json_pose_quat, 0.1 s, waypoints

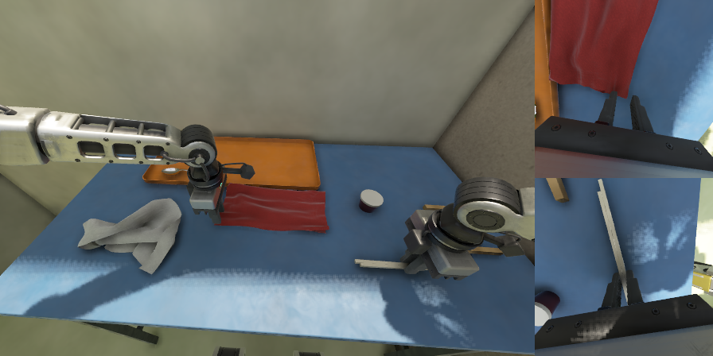R 306 -293 33, 0 0 -100, -100 1 0, 11. L 410 141 43, 0 0 -100, -100 1 0, 24. Base. Camera 121 3 468, 70 3 -71, 4 -100 0
{"right": {"position": [0.306, -0.293, 0.033], "rotation": [0.000, -0.702, 0.712, 0.002], "gripper": 0.011}, "left": {"position": [0.410, 0.141, 0.043], "rotation": [0.002, 0.702, -0.712, 0.000], "gripper": 0.024}, "base": [0.000, 0.000, 0.000]}

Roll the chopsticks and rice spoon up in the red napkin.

{"right": {"position": [0.306, -0.302, 0.022], "rotation": [-0.002, -0.698, 0.716, 0.002], "gripper": 0.000}, "left": {"position": [0.411, 0.141, 0.043]}}
